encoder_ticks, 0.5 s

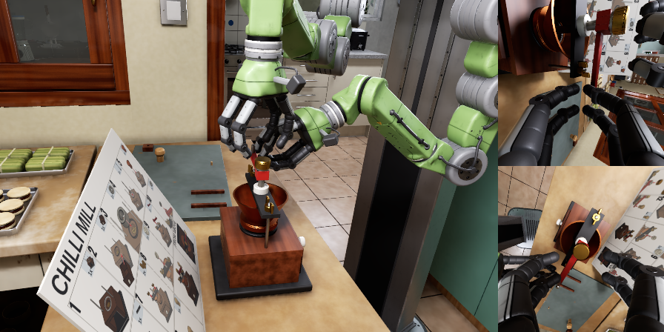R joints -30 42 52 21 116 153 139, 574 91 259, 0 0 -100, 99 11 0, 63, tips 19 -39 142, 18 40 142, -18 40 142, -18 -40 142. L joints -25 -19 16 131 153 80 -19, 500 19 197, 81 -31 -50, 47 -17 87, 4, tips 18 10 147, 18 -10 147, -18 -10 147, -18 10 147. Torso joints 748. Base. Camera 935 569 490, -53 -74 -42, -82 57 5
1703,2526,2637,2289,3363,3791,3633,63,19,-39,142,18,40,142,-18,40,142,-18,-40,142,1758,1835,2229,3533,3785,2959,1836,4,18,10,147,18,-10,147,-18,-10,147,-18,10,147,748,0,0,2048

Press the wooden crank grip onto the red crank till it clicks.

1704,2522,2641,2289,3362,3792,3631,126,19,-72,147,18,73,147,-18,73,147,-18,-73,147,1758,1833,2230,3536,3785,2960,1835,4,18,10,147,18,-10,147,-18,-10,147,-18,10,147,748,0,0,2048
